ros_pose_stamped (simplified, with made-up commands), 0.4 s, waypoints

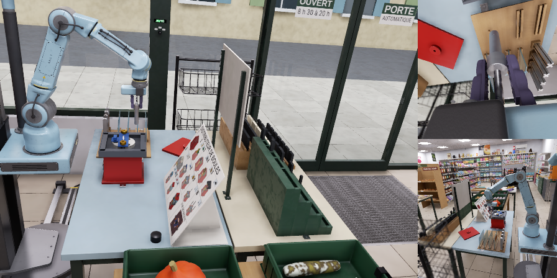R 482 -40 1062, 0 0 -100, -100 2 0, 24. Base. Camera 433 -1578 1625, 22 88 -42, 98 -20 9
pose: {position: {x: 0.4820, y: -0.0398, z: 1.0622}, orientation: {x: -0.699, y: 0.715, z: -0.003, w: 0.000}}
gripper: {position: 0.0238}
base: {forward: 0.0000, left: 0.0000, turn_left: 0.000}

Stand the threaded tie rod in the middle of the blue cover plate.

pose: {position: {x: 0.4354, y: -0.1627, z: 1.1090}, orientation: {x: -0.696, y: 0.718, z: -0.007, w: 0.002}}
gripper: {position: 0.0000}
base: {forward: 0.0000, left: -0.0001, turn_left: 0.000}
